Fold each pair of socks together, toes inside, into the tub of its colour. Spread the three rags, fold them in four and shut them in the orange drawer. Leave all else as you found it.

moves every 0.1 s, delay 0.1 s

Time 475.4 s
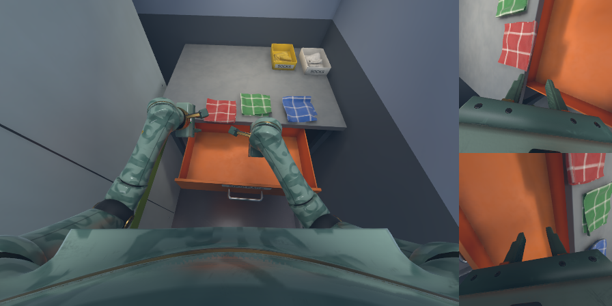C560 R524632339495588547505453588043e565613257 L473622355524579556495559419043e429608264 E500560

R483500534509499501500 L501505508503499502500
R480501534508499501500 L503508512504499502500
R478502533508499501500 L503512516504498501500
R477503531508499502500 L504514520504498501500
R476504529508498502500 L504516523504499502500
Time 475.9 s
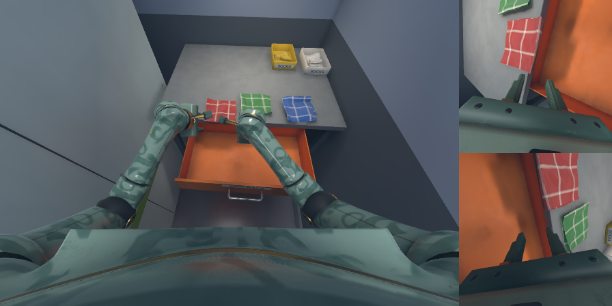C560 R513632357493581559505441581043e564608270 L474627361521576561495563423043e430608265 E500560

R474505529508498501500 L505518524504499502500
R478505522506499501500 L504514519503499501500
hold
R497500501 L500500502
R500499499501499500500 L500499499
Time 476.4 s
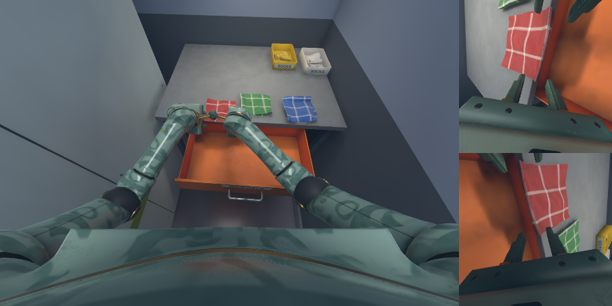C560 R504634367490575566505435575043e558602278 L475634370518574565495567426043e433606270 E500560

hold
hold
R501512512501500500500 L502513513
R502523523 L503525524
R502523521501501500500 L502525521
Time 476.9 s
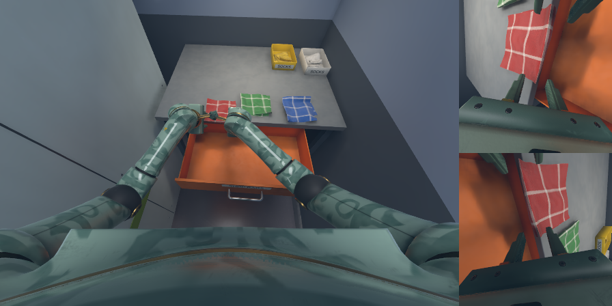C560 R504637371490574567504433574043e558602279 L476637374518574565495567426043e434605272 E500560

R501515511 L501516510
R500508503 L500507503
R500505501500499500496 L500504501501500500496
R500503500
R500503498500500500496 L500501499500500500497
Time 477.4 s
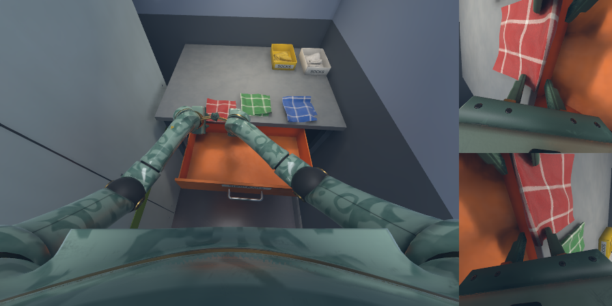C560 R504643376490573567505433574040e556599283 L476644378518573565495567426039e436603276 E500560

R500503497 L499500497
R501503496499500500496 L499500496500500500496
R501502495 L499499494
R500502494 L499499493
R500502495
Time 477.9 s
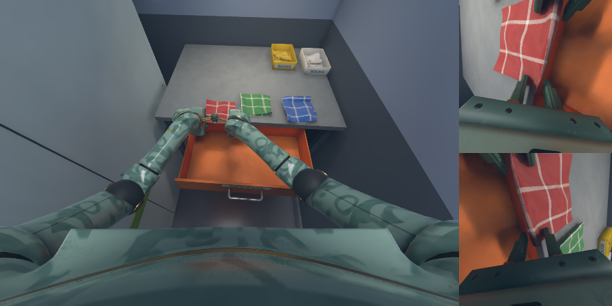C560 R504643374490572568505432573033e557599282 L476643376518573566495567426032e435604275 E500560

hold
R501502499 L501499500
hold
hold
hold
R501501500499500500494 L500499501500500500495
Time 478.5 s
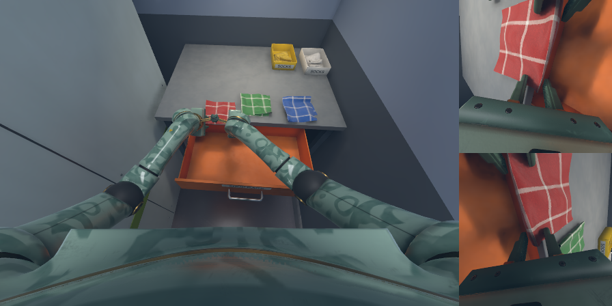C560 R504643374490573568505432573033e557600281 L476643375518573565495567426032e435604274 E500560

R501500501499500500489 L500498502500500500490
R501501501 L500498502
R501501501499501500493 L500498502499500500494
R501501502 L500498502
R501501502499500500493 L500498502500500500495
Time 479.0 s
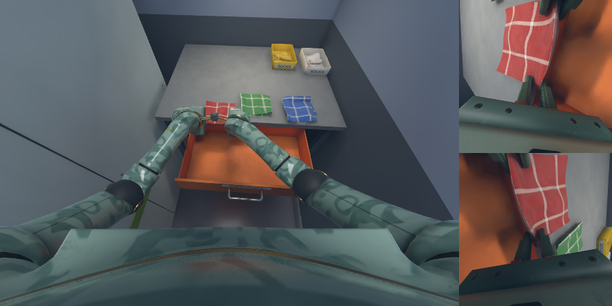C560 R504641375490573568505432573017e557600282 L476642376518574565495567426016e435604275 E500560

R501500502 L500497502
R501501501498500500494 L500497502500500500494
R501499501499500500494 L500496503500500500494
R501499502 L500498503e505500501
R501500501 L500498502e505500501
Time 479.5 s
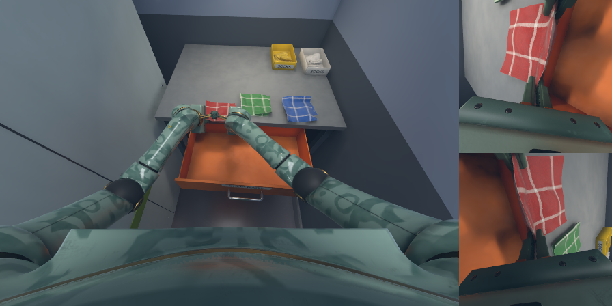C560 R504640376490572568505432573006e557599283 L476640377519573566495567426005e435603276 E500560

hold
R501501499499500500490 L500499500500499500490
hold
hold
L500500499
hold
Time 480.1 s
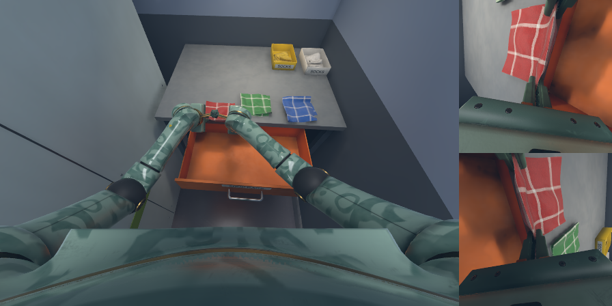C560 R504639376489573568505432573005e557599283 L476640378518573566496567426004e437603275 E500560

hold
hold
R500495495496501500500 L499493495497500501500
R500487490493501500500 L499484491494500501500
R499479488492500500500 L499477488493500501500
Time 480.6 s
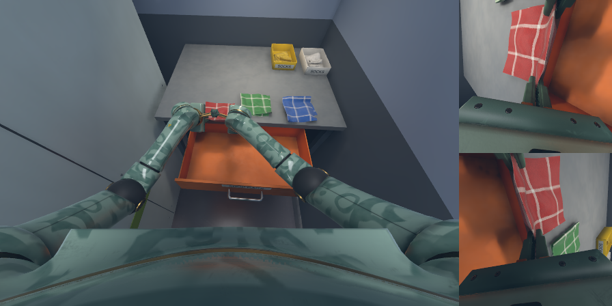C560 R504638374490575566505435576004e557599282 L476638376518575563495565424004e436603275 E500560

R499473487492500500500 L499472487492500501500
R498462485490500502500 L498462486490499502500
R496454484487499503500 L497454484487499503500
R494454483486498504500 L494453483486499504500
R493464483486498504500e478488508 L493463483485498505500
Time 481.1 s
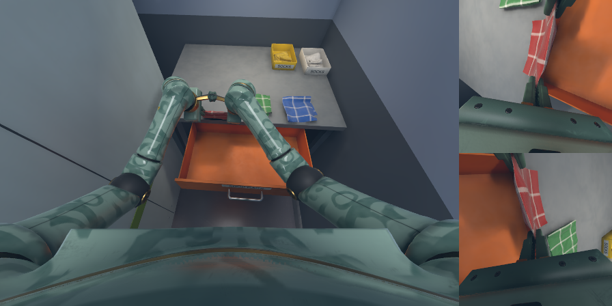C560 R503619367486585550506450586004e552598283 L475619368515586549494550414004e439601279 E500560

R491493484486499505500e485493504 L491492485485497506500
R490517487486498506500 L491517487486497507500
R493519492491499504500 L494519491
L498507496497500502500
R500500498500500501500
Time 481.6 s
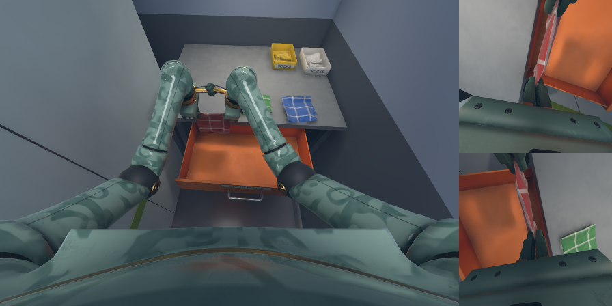C560 R499619360478592532506469595004e546595284 L471619362506595531494531405004e446598283 E500560

hold
L500500500
hold
hold
hold
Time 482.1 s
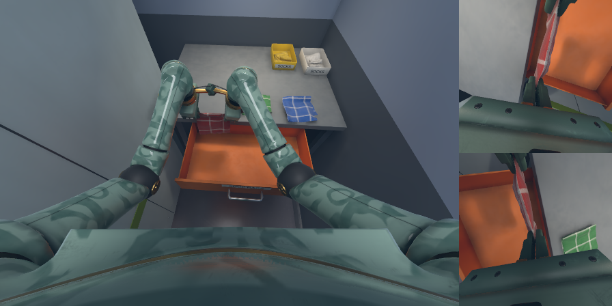C560 R499619360478592532506468595004e546595284 L471619362505595531494531405004e446598283 E500560

R500499500499500500500
hold
hold
hold
hold
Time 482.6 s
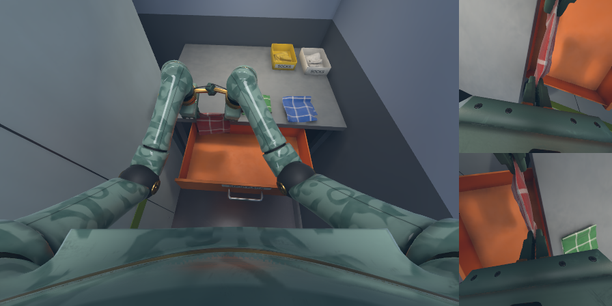C560 R499619361478592531506469595004e546595284 L471619362505595531494531405004e446598283 E500560

hold
R500500499
hold
hold
hold
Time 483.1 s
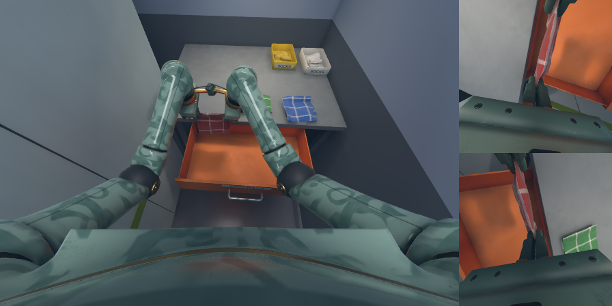C560 R499619360478592532506469595004e546595284 L471619362505595531494531405004e446598283 E500560

hold
hold
hold
hold
hold
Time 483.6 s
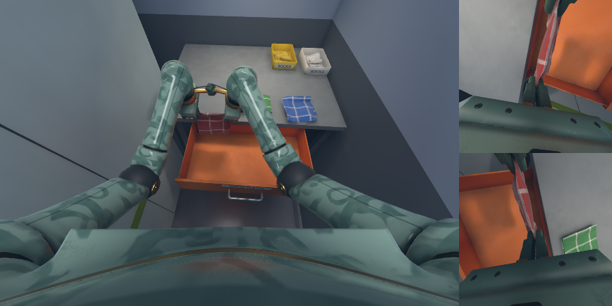C560 R499619360478592531506469595004e546595284 L471619362505595531494531405004e446598283 E500560

hold
hold
hold
hold
hold
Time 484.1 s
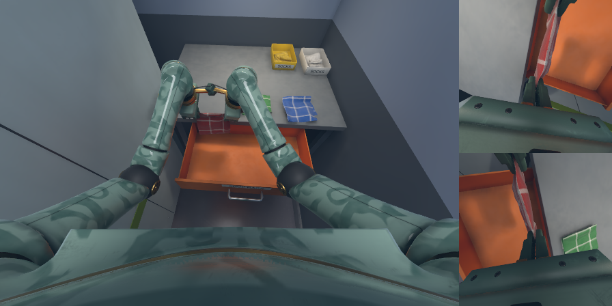C560 R499619360478592531506469595004e546595284 L471619362505595531494531405004e446598283 E500560

hold
hold
hold
hold
hold
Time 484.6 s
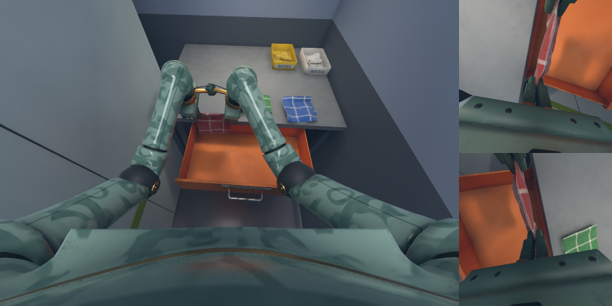C560 R499619360478592531506469595004e546595284 L471619362505595531494531405004e446598283 E500560

hold
hold
hold
hold
hold
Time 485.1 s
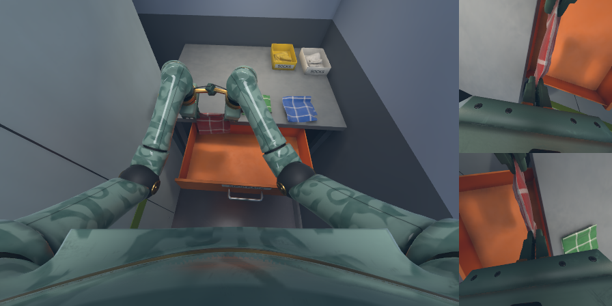C560 R499619360478592531506469595004e546595284 L471619362505595531494531405004e446598283 E500560

hold
hold
hold
hold
R501515505 L500515505499500500500
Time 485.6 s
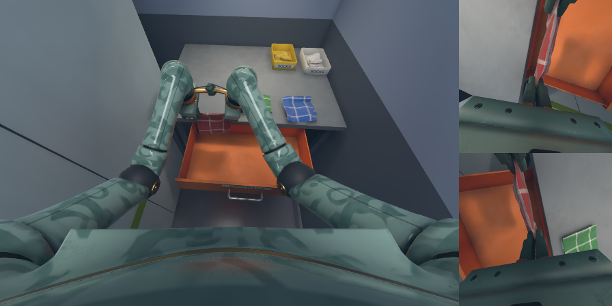C560 R499619360478592531506469595004e546595284 L471619362505595531494531405004e446598283 E500560

R501531510499500500500 L501531510
R502536513 L501536513499500500500
R502533513 L500533513
R501529512 L500529512
R501527509501500500500 L500527508502500500500
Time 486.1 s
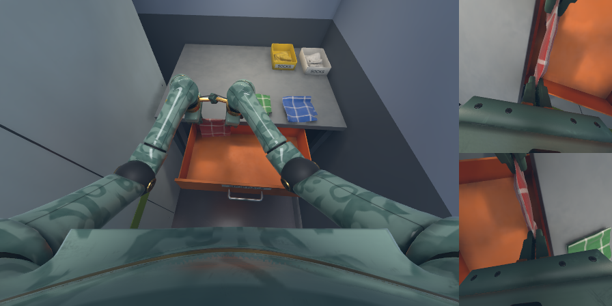C560 R500634366478593530506470595004e548593287 L471634368505596529494529405004e443596285 E500560

R500524496502500500500 L500525496503500500500
R499524481503500500500 L499524482503500500500
R499523474503500500500 L498523474503500500500
R499522475503500500500 L498522475
R498523477502499500500 L498523476502500500500
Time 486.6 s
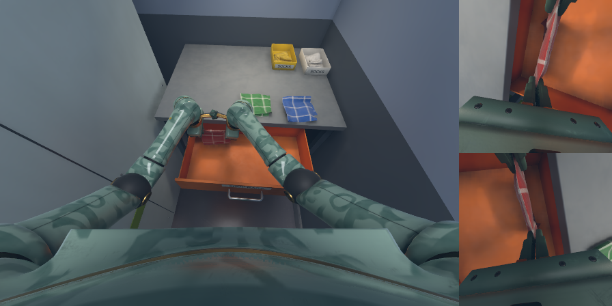C560 R499647360478591534507466594004e551599282 L471647362505594533494534406004e440602278 E500560

R498524476502499500500 L498523476502500500500
R498524474 L498524475
R498525473501500500500 L498526473501500499500
R499525474501500500500 L498525474
R499523476501500500500 L498523476501500500500
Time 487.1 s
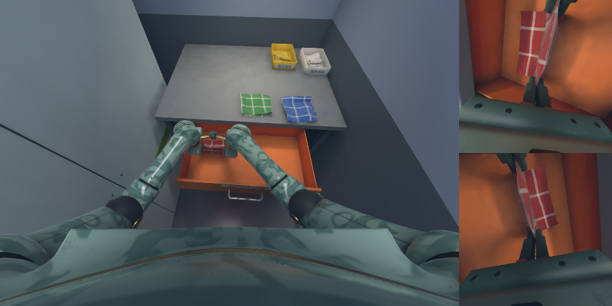C560 R498660347478590537506463593004e554607270 L470660349506593536494536407004e435609265 E500560

R498519479 L498519479
R499515481 L498515481
R499511484 L499511484
R499508488 L499509488
R500505493 L499505493
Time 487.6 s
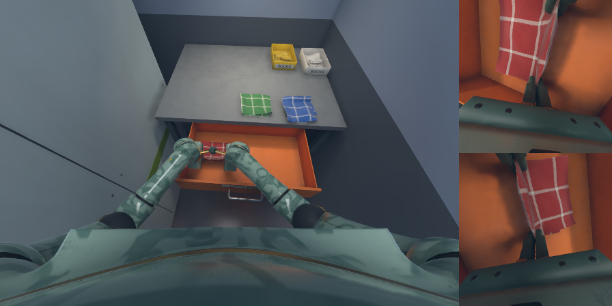C560 R498669337478590538506463593004e557611262 L469669339506593537494537407004e432612255 E500560

R500502497
hold
hold
R501486511499500500500 L501486510499500500500
R502473521498500500500 L502473521498500500500
R502467526497500500500 L502467526497500500500
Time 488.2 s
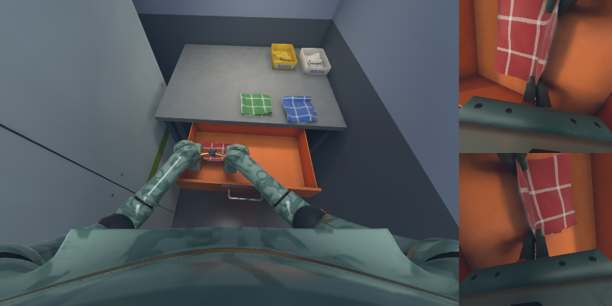C560 R498668338478590538506463593004e557611261 L469668339506593537494537407004e431612255 E500560

R502468526 L502468525
R502466525498500500500 L502467524498500501500
R502464524497501500500 L501465524498500501500
R502464524497501500500 L502464524497500500500
R501466523498500500500 L502466524497500500500
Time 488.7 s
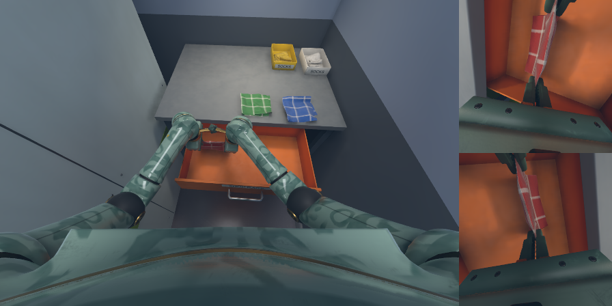C560 R499650351478591534506467594004e553605273 L470650352505594533494533406004e437607269 E500560

R502471523498500500500 L502471523498500501500
R502480522498500500500 L502479523498500501500
R502489523 L501489523
R502497523 L501497522
R501510517 L501511517501500500500
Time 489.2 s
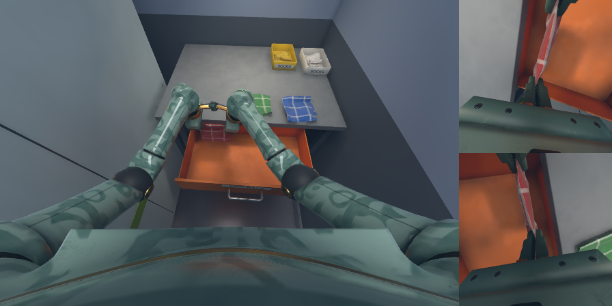C560 R499638363478593530506470595004e549596284 L471637365505596528494529404004e442598283 E500560

R501520508502500500500 L500521509502500500500
R499522487501500500500 L499522487
R498520465499500500500 L497519465500500500500
R497517453498500500500 L497517452498500500500
R497516453497500500500 L497515453497500500500
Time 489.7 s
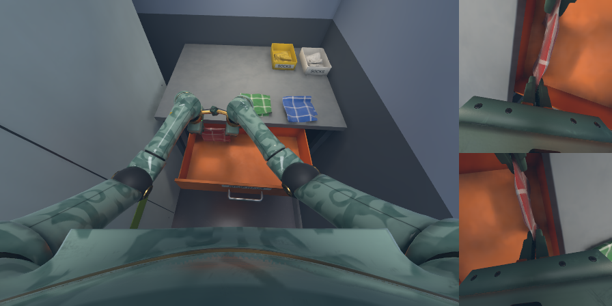C560 R499646361478593531506470595004e550598282 L471646363505595530494530405004e440600279 E500560

R497517461497500500500 L497517461497500500500
R498516470497500500500 L497517470497500500500
R498516477497500500500 L498517477497500500500
R499517479497500500500 L499517479497500500500
R499518480497500500500 L499518479497500500500e500507484
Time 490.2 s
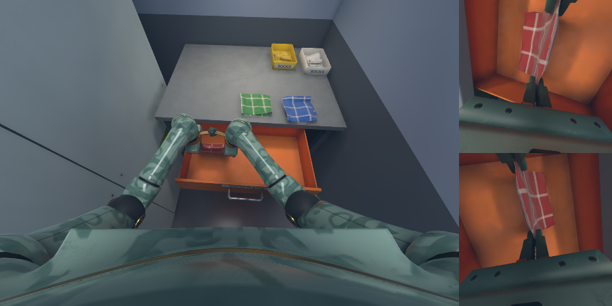C560 R498655343478594527506474596004e552607268 L470655345505597526494526404004e436609265 E500560

R499519479497500500500 L498519478497500500500
R498520479497500500500 L498519480497500501500
R498518482498500501500 L498518482497500501500
R499516484498500501500 L499516484
R500513486497500500500 L499513486498500500500
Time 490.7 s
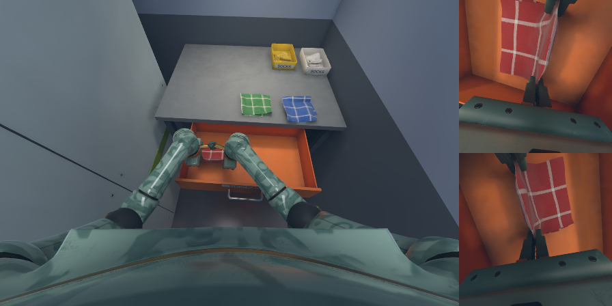C560 R497665333477595522506478597004e553610262 L469665334505598521494521402004e435612257 E500560

R500510489497500500500 L500511489497500500500
R499508492497500500500 L499509492497500500500
R500505495 L500505495
hold
hold
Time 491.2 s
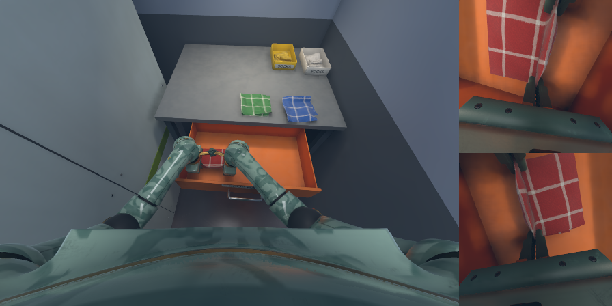C560 R497670328477596519507482598004e554611260 L469670329505598517494517402004e434613254 E500560

hold
R500501500500500500510 L500500500499500500510
R500500500499500500509
R500500500498500500500 L500499500499500500500
R500499500498500500507 L500499500498500500506
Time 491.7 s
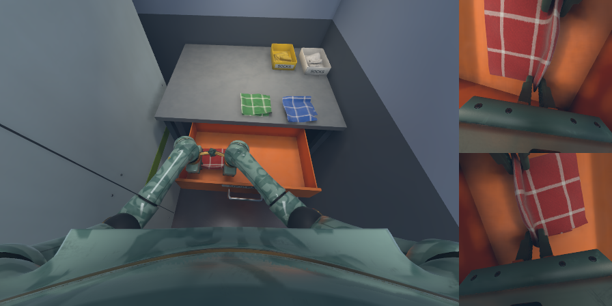C560 R497670328477596518507483598013e554611260 L469670329505599516494516402014e435612255 E500560

hold
R499499499498500501500 L500500499498500501500
R499499497495500501500 L500500497495500501500
R500499496491500501500 L500499496491500501500
R500500494489500501500 L499499494489500501500
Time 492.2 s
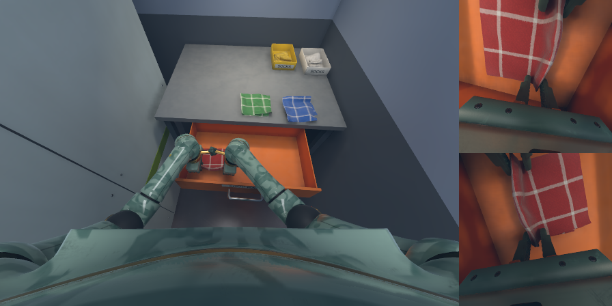C560 R497670327476596512507490599020e553610261 L469670328504599510493510401020e436612257 E500560

R499500491489500501500 L499499491489500501503
R499498486487500501500 L499498487487500501500
R499494484487500501510 L499495484486500501507
R500480489494500500500 L500481488494500500500
R500465496503500499506e508504493 L500465495504500500504
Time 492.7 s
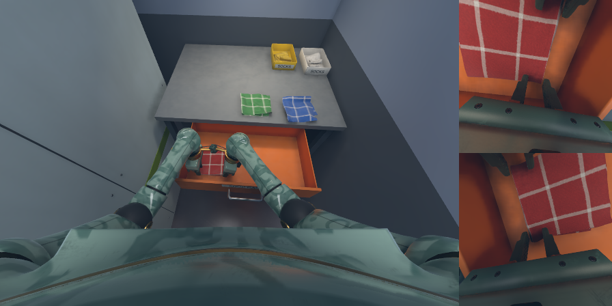C560 R497668321475596491507511599030e549608264 L468668322503599488493488401030e441611261 E500560

R500458501509500499500e511505494 L500458501510500500500
R500459505511500499504 L501458506511500499504
R500460510511500499500 L501460511510499499500
R500460515511500499504 L501461515511499499504
R500461519511500499500 L501461519511500500500
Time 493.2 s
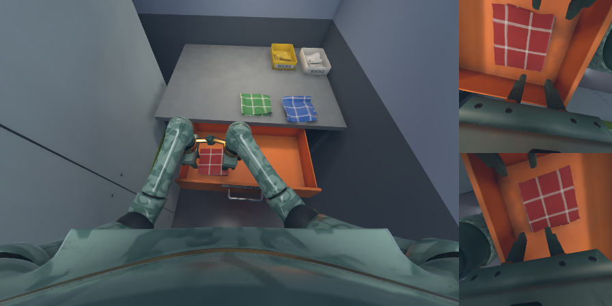C560 R497647323476597507507495600042e551610261 L469647325504600505494505400042e443613256 E500560

R501466520511500499500 L501465520510500500500
R501478514 L501478514507500499500
hold
R500499500501500500500 L500499500
hold
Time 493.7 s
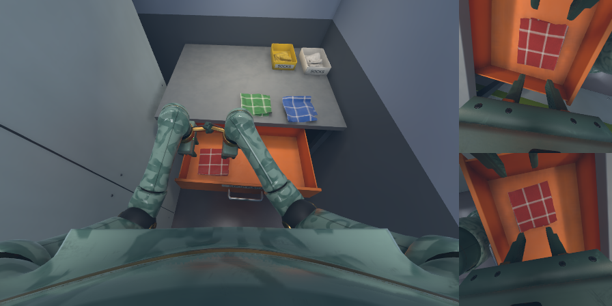C560 R497636330477596518507483598042e550608264 L469636332505598517494518402042e444611260 E500560

hold
hold
hold
B500496497
B500485489
B499473479
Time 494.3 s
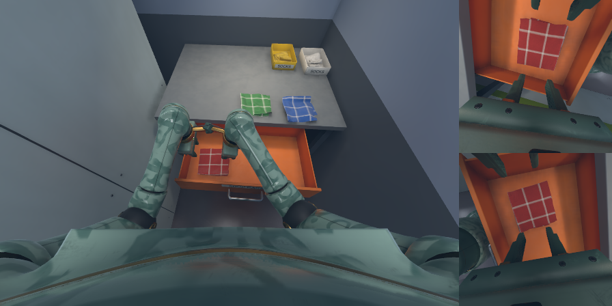C560 R498636330477595519507482598042e551609264 L469636332505598517494517402042e445611260 E500560

B499466474
L503499500500500501500 B499469477
B500481486
hold
hold
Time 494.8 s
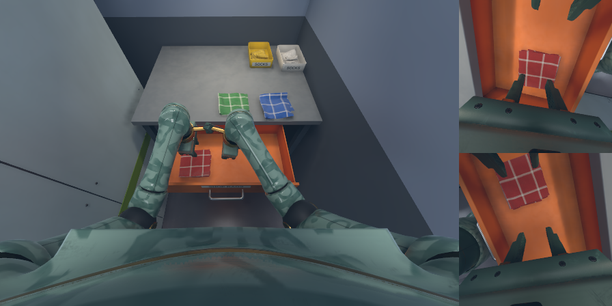C560 R497636330476595519507482598042e549609264 L468636332504598517494517402042e443611260 E500560

hold
hold
hold
hold
R501499502501500500511 L501500502501500500512
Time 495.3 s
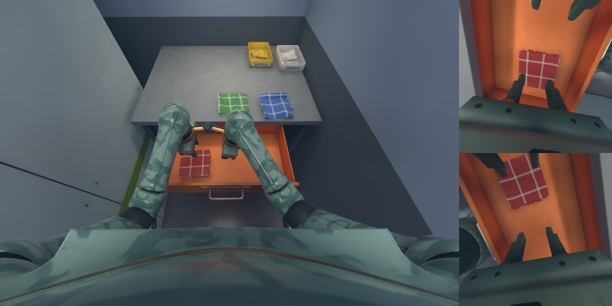C560 R497636330477595519507482598042e550609264 L469636332504598517494517402042e444611260 E500560

R510499515506500499500 L509499514506500499500
R519498529512499497521 L517498527512499498519
R523498536514499497500 L521498534515499497500
R523497536515499497512 L522497535516500496511
R523497536516499497500 L522496535516500496500
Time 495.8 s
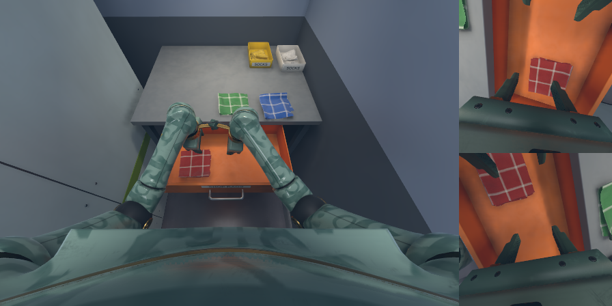C560 R503635340479593532505469595065e557608268 L475636341506595530495530405066e441610264 E500560

R524497537516499497512 L523496535516499497512
R524496537515499497500 L523497535516499497500
R523496536515499497511 L523496534516500496511
R523496536515499497500 L522495535516500496500
R522496533514499497500 L521495532515500497500
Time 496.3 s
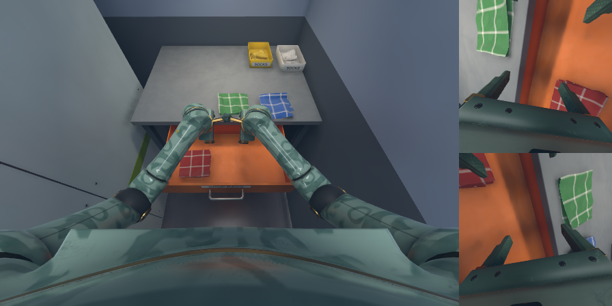C560 R515634360484582555501444583100e570605274 L486634359511583555499555417100e440606271 E500560

R514497521509500498500 L514497520510500498500
R505499506504500499500 L505498507
hold
hold
R497506509500499502503 L504506507501501498503
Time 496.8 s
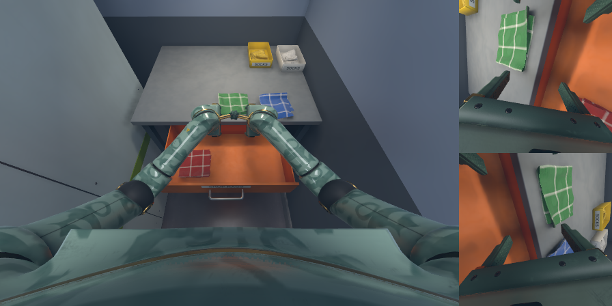C560 R521633369486574566499433574100e575603276 L492633369513574566501567425100e442604275 E500560

R493512518500497503506 L507512515501502497506
R493516523500497504500 L507516521500503496500
R495519523500497504500 L505518522500503496500
R498522523 L503522523500502498500
R499524523 L501524523
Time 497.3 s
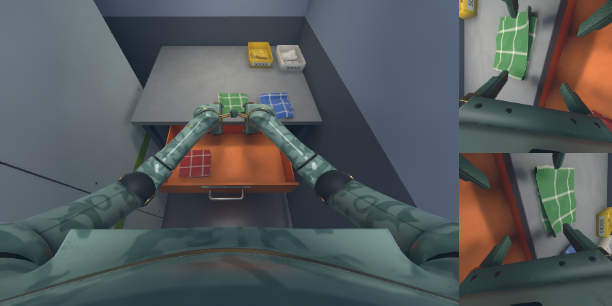C560 R519640378479573565499433574106e572600282 L494640376519573566501567426106e443600280 E500560

R499520518 L500519518
R500513511 L500512511
R501507505 L500506505
R500503502500500500488 L500504502500500500488
R500502499501500500500 L500501500502500500500
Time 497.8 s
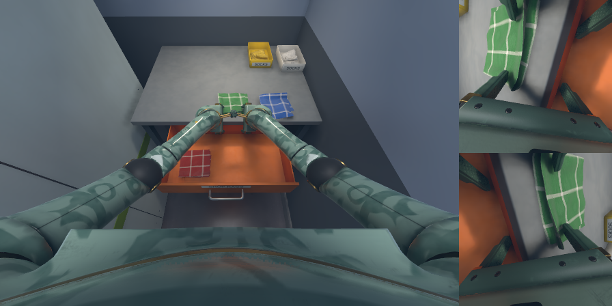C560 R519648386479572566499433574106e566595288 L494648385519573566501567426106e449595287 E500560

R500501496503500500480 L500499497504501500478
R500502491503500500500 L500499493504500500500
R501503488503500500486 L500500489503500500487
R501501487503500500500 L500498489504500500500
R501502486502500499488 L499500488504500500488
